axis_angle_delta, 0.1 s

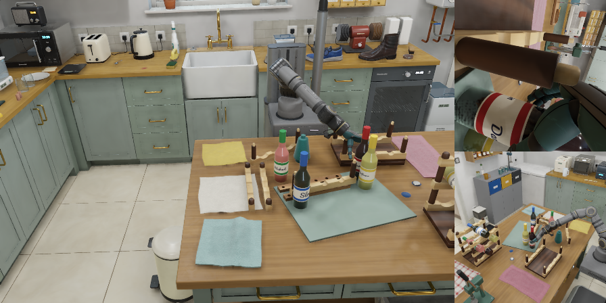R 608 207 104, 76 9 -64, -12 99 0, 75, tips 12 -5 104, 20 83 105, 5 83 106. Base. Camera 1899 -311 908, -86 -2 -51, 0 100 -4

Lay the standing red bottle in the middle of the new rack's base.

position: 1.0 0.1 -0.9; rotation: -0.26 -0.89 -0.38 0.2; gripper: 7.6; thumb: 0.0 0.0 0.0; index: 0.0 0.0 0.0; middle: 0.0 0.0 0.0
base: 0.0 0.0 0.0
